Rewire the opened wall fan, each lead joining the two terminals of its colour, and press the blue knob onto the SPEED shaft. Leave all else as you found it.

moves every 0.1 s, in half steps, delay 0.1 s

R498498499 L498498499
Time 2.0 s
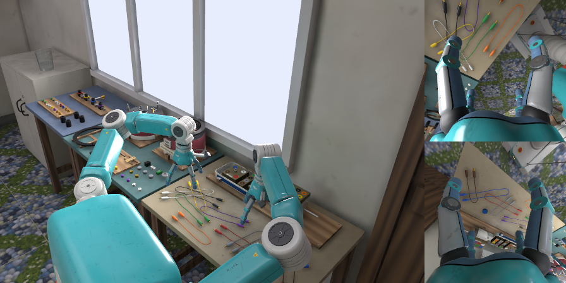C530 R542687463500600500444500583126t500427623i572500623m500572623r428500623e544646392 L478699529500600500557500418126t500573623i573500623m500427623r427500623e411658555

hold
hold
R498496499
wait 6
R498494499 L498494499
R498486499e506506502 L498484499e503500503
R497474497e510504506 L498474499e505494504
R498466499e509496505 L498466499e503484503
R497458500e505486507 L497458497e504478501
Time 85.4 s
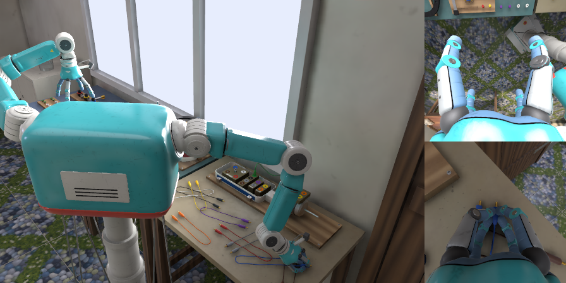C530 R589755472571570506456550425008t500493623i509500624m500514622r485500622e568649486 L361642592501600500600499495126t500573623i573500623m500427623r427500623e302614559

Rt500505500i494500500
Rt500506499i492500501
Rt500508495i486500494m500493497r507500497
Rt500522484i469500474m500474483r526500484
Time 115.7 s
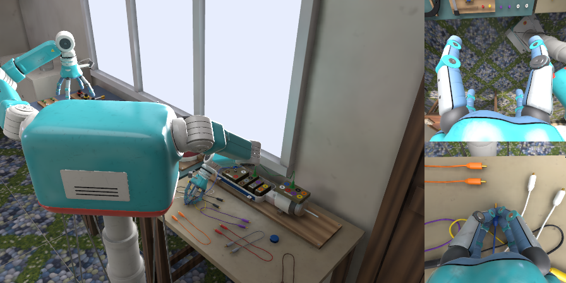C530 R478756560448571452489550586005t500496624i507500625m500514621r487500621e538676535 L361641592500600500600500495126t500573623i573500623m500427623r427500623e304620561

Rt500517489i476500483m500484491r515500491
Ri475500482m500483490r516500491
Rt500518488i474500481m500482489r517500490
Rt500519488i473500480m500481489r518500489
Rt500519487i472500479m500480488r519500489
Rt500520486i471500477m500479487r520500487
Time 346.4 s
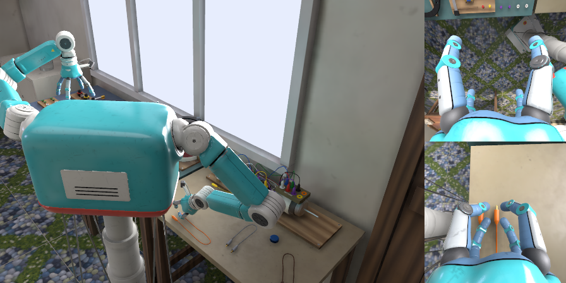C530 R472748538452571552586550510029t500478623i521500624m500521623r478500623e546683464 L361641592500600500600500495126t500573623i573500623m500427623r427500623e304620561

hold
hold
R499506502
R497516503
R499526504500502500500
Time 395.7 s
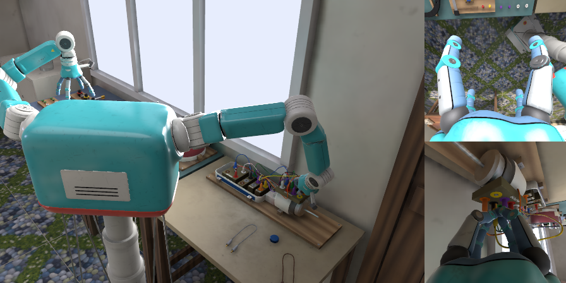C530 R595717533496576564426454550002t500498621i506500623m500514620r488500621e567611485 L361641592500600500600500495126t500573623i573500623m500427623r427500623e304620561

hold
hold
R497498497500512500500
R495500493502526501500
R494500492502530501500
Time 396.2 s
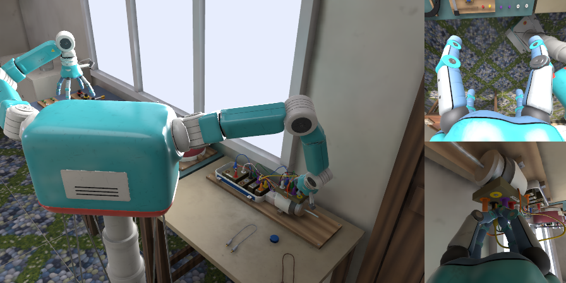C530 R594717532501576565431453556002t500498621i506500623m500514620r488500621e566611483 L361641592500600500600500495126t500573623i573500623m500427623r427500623e304620561

R495498493500528500500e495494488
R495498496499516502500e498494496
R498500496499506502500
hold
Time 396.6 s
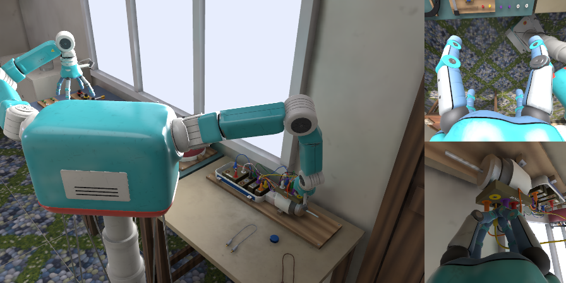C530 R594717531509576564440453565002t500498621i506500623m500514620r488500621e566610481 L361641592500600500600500495126t500573623i573500623m500427623r427500623e304620561

hold
hold
R501496498500488500500
R503498500500476500500
R506498500500470500500
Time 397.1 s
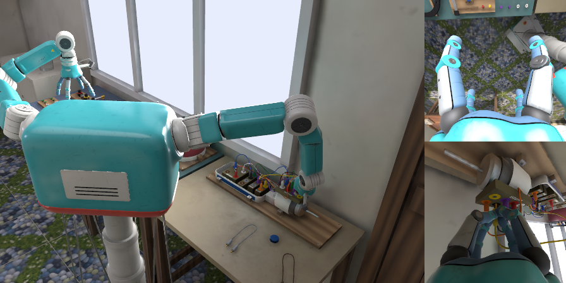C530 R594717531506576564436453561002t500498621i506500623m500514620r488500621e566610483 L361641592500600500600500495126t500573623i573500623m500427623r427500623e304620561

R504498501500470500500
R503498500500470500500
R503498500501470498500
R503498500500470500500e506516511
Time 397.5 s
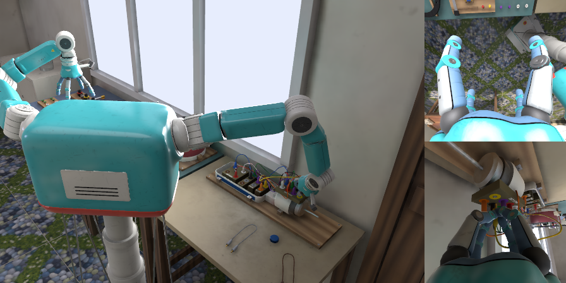C530 R594717532491576564424453545002t500498621i506500623m500514620r488500621e567613487 L361641592500600500600500495126t500573623i573500623m500427623r427500623e304620561

R501498498500474500500
R501500496500482500500
hold
hold
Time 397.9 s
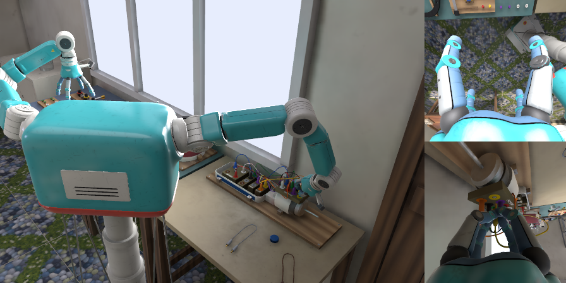C530 R595717532481576562418453533002t500498621i506500623m500514620r488500621e568615488 L361641592500600500600500495126t500573623i573500623m500427623r427500623e304620561

hold
hold
R503500497504496498500
R505504497507494495500
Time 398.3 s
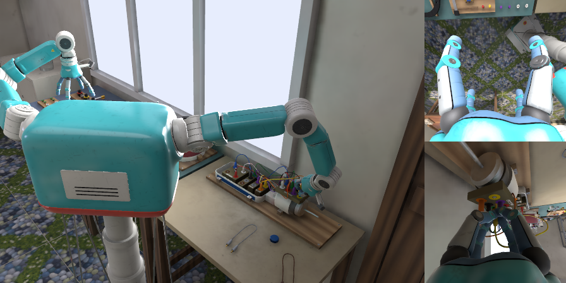C530 R595717531481576563417453531002t500498621i506500623m500514620r488500621e568616488 L361641592500600500600500495126t500573623i573500623m500427623r427500623e304620561

R504506498507494495500
R501506498505496497500
R500508497
R500508497
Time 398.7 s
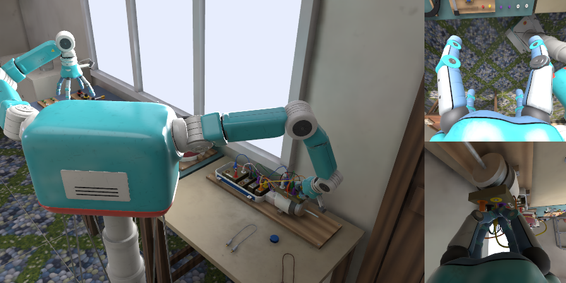C530 R595719531481574565415454527002t500498621i506500623m500514620r488500621e568618490 L361641592500600500600500495126t500573623i573500623m500427623r427500623e304620561

R500508500
R500508500
R500508500
R498508499
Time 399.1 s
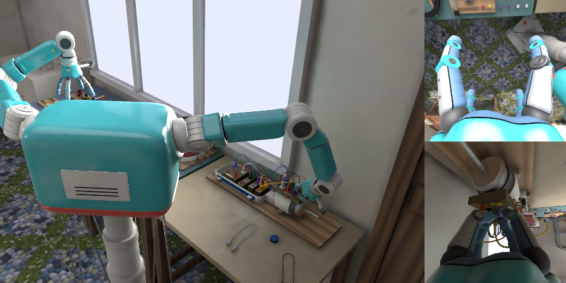C530 R595721531481574565415454527002t500498621i506500623m500514620r488500621e569620491 L361641592500600500600500495126t500573623i573500623m500427623r427500623e304620561

Rt500523481i465500465m500469475r530500475
R500506500t500525477i463500460m500466470r533500470
Rt500527474i461500454m500463466r536500465
hold
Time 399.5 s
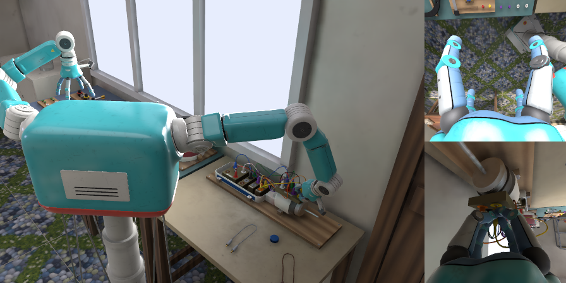C530 R595722531481573565415454527002t500499621i506500623m500514620r488500621e569620491 L361641592500600500600500495126t500573623i573500623m500427623r427500623e304620561

hold
R500502500
hold
R500506500
R500510500
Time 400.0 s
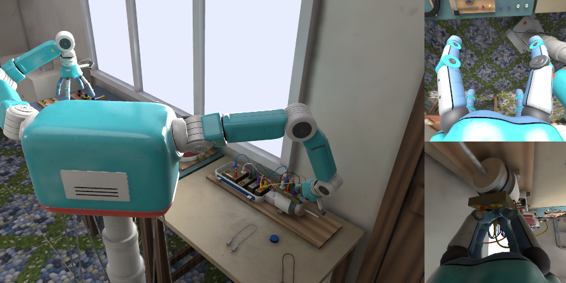C530 R595722531481573565415454527001t500499621i506500623m500514620r488500621e569621491 L361641592500600500600500495126t500573623i573500623m500427623r427500623e304620561

R499516502
R497520500
R497524500
R499528502
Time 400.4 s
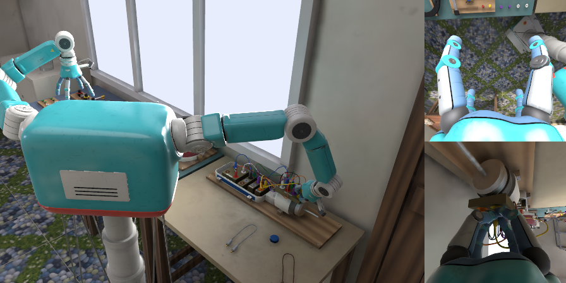C530 R595723531481573566415454527001t500499620i506500623m500514621r488500621e569623492 L361641592501600500600499495126t500573623i573500623m500427623r427500623e304620561

R499524502i461500455
R499526502
hold
R499526502496498502500
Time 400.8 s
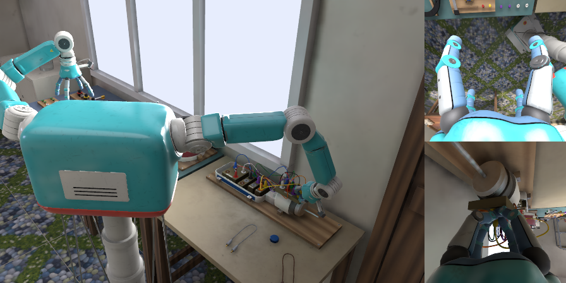C530 R596724531481572566415454526001t500500620i506500622m500515621r488500620e569624493 L360641592501600500600499495126t500573623i573500623m500427623r427500623e304620561

hold
hold
R497514500
R497502500
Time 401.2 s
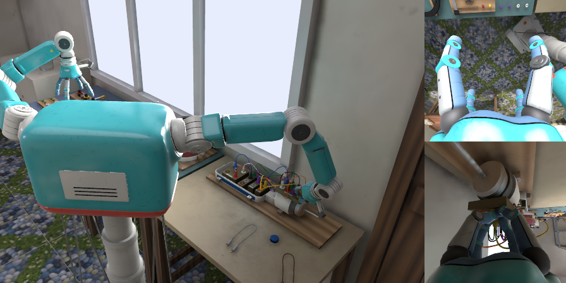C530 R596724531480572566415454526001t500500620i506500622m500515621r488500620e569624493 L360641592501600500600499495126t500573623i573500623m500427623r427500623e304620561

R497498500
R497494500
Rm500463465
Rt500524478i463500460m500465469r533500469
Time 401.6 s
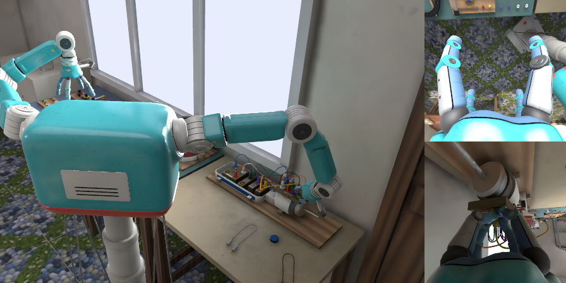C530 R596724531480574565415454527001t500500620i506500622m500514621r488500621e569622492 L361641592500600500600500495126t500573623i573500623m500427623r427500623e304620561

Rt500515487i471500473m500471479r526500479
R497496500t500497498i492500492m500488494r509500494
Rt500483503i510500500m500502502r495500502
Rt500482504i512500501m500505503r493500503
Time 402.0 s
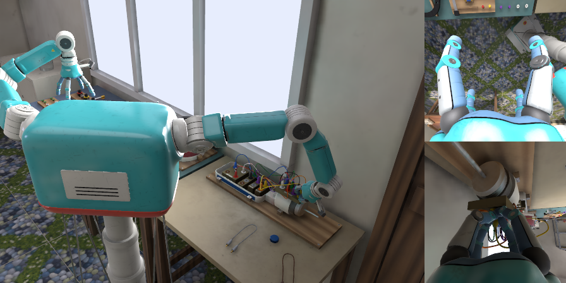C530 R595724531480574565415454526003t500497619i507500622m500514621r487500621e569622492 L361641592500600500600500495126t500573623i573500623m500427623r427500623e304620561

Rt500486504m500506503r493500503
Rr493500502
Rt500494502i507500502r497500501
R501502498t500494502m500500499r500500499
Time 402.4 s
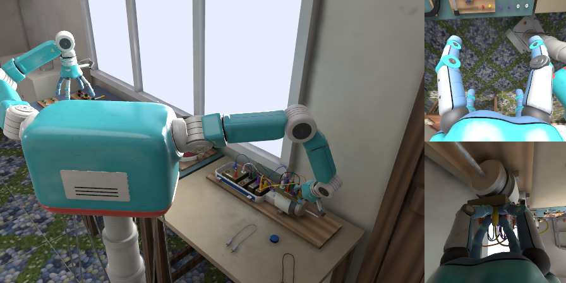C530 R595723531480573565415454526021t500485622i515500622m500520624r480500624e569622492 L361641592500600500600500495126t500573623i573500623m500427623r427500623e304620561

R503500497t500494502i507500502m500499499r502500499
R503490487t500493502i507500502
R508476475t500493502i507500502
R513452461t500499500i503500501
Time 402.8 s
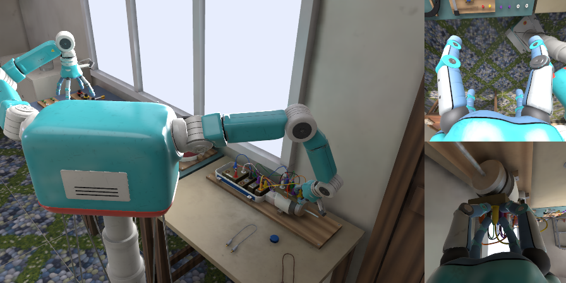C530 R596721529480574565415454526027t500478624i521500623m500519623r481500623e569620490 L361641592500600500600500495126t500573623i573500623m500427623r427500623e304620561

R514434454t500502500i499500500
R510438467t500503499i497500499
R505456485
R501478496t500501500i498500500
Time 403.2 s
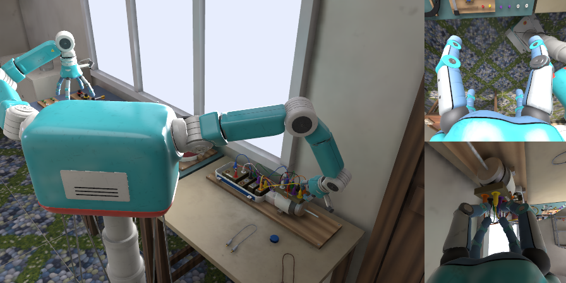C530 R598709522480574565415454527025t500481623i520500623m500519623r481500623e567611484 L361641592500600500600500495126t500573623i573500623m500427623r427500623e304620561

hold
hold
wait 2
R502500501
R499504507498502499500
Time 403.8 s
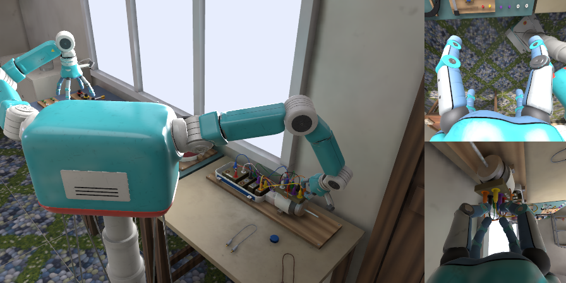C530 R598709522480574565415454526025t500481623i519500623m500519623r481500623e566611484 L361641592500600500600500495126t500573623i573500623m500427623r427500623e304620561

R498508514498506499500
R499514523498510499500
R499520528497512497500
R494524534495514496500
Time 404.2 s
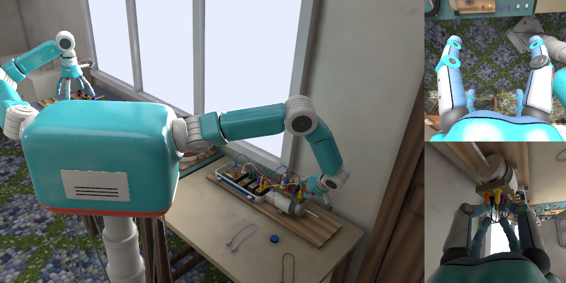C530 R598711526484575565416455531025t500481623i519500623m500519623r481500623e567612485 L361641592500600500600500495126t500573623i573500623m500427623r427500623e304620561

R492528540493516496500
R487532542491520498500
R483536541490522499500
R476540543486524501500e506516508
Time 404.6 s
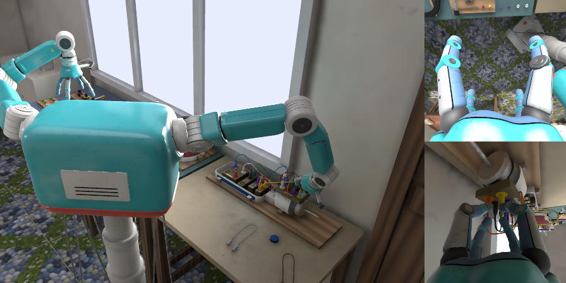C530 R597718534494578562420459545022t500481623i520500624m500516621r481500623e567613487 L361641592500600500600500495126t500573623i573500623m500427623r427500623e304620561

R467546551485526503500m500504503
R453558554479530506500i496500499m500510507r499500501
R438558547475528507500m500512507
R502500504500498500500i501500501m500515508r498500502
